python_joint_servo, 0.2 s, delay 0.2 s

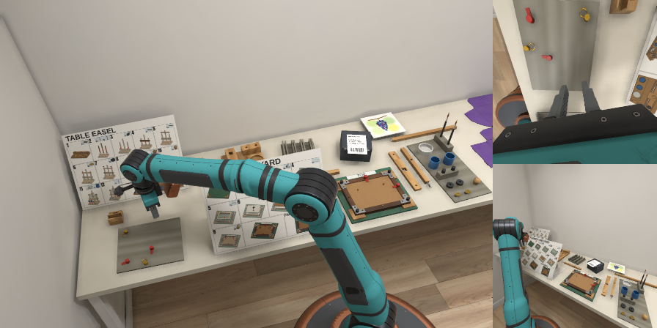R joints -57 19 82 0 79 133, 488 657 903, 0 -1 -100, 97 25 0, 26. Base. Camera -475 451 2008, 70 -10 -70, -20 -98 -6
arm.servo_j([-0.997, 0.326, 1.433, -0.007, 1.381, 2.314])
arm.gripper.move(0.026)
base.move(0.000, 0.000, 0.000)

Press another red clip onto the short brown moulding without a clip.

arm.servo_j([-1.095, 0.338, 1.540, 0.000, 1.256, 2.396])
